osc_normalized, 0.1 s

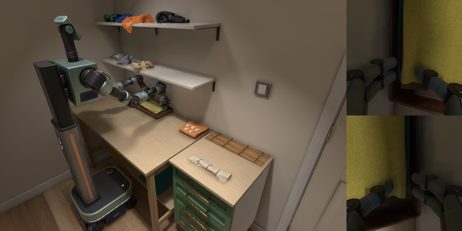R 704 -103 62, 34 21 -92, 94 0 35, 26, tips 0 -24 146, 12 19 147, -12 18 147. L 705 119 61, 34 -21 -92, -94 0 -35, 26, tips 0 24 146, 12 -19 147, -12 -19 147. Base. Camera -334 -1316 816, 60 64 -48, 72 -69 -3

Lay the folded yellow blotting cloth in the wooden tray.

[-0.002, 0.000, 0.022, 0.008, -0.029, 0.007, 0.51, 0.000, 0.012, -0.001, 0.000, 0.000, 0.000, 0.000, 0.000, 0.000, -0.002, 0.000, 0.024, -0.011, -0.033, 0.000, 0.49, 0.000, -0.007, 0.000, 0.000, 0.000, 0.000, 0.000, 0.000, 0.000, 0.000, 0.000, 0.000]
